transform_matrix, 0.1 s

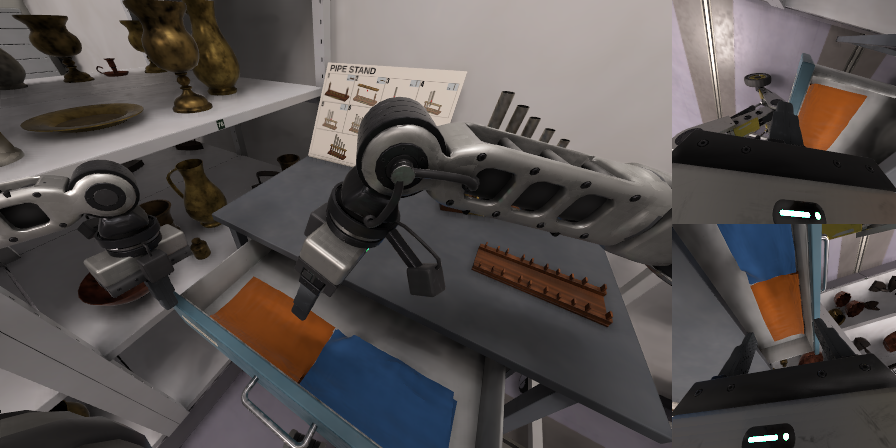R 298 101 923, -4 32 -95, -96 24 12, 80. L 250 372 831, -13 -4 -99, 96 -24 -12, 0. Base. Camera 121 26 1193, 73 23 -64, 30 -95 0
right matrix: -0.268 -0.963 -0.040 0.298 -0.916 0.241 0.322 0.101 -0.300 0.123 -0.946 0.923; gripper: 0.080
left matrix: 0.230 0.964 -0.134 0.250 0.971 -0.236 -0.037 0.372 -0.067 -0.122 -0.990 0.831; gripper: 0.000
base: 0.000 0.000 0.000

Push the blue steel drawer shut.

right matrix: -0.256 -0.966 -0.030 0.297 -0.922 0.234 0.308 0.093 -0.291 0.107 -0.951 0.944
left matrix: 0.230 0.965 -0.126 0.232 0.969 -0.239 -0.062 0.376 -0.090 -0.108 -0.990 0.833
